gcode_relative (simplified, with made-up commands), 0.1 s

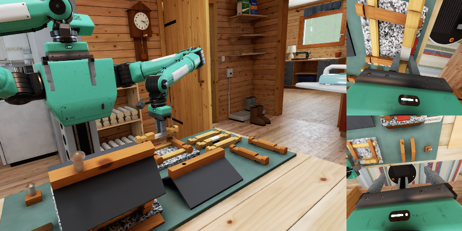R 485 -126 1102, 0 0 -100, 0 -100 0, 110. L 487 180 853, 0 1 -100, -100 8 0, 23. Camera 1182 -295 1151, -76 60 -26, 63 77 -8

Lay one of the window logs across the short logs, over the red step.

T2 G91 G1 X-0.1 Y0.6 Z-7.9 A-0.4 B0.3 C-0.5 S0.0
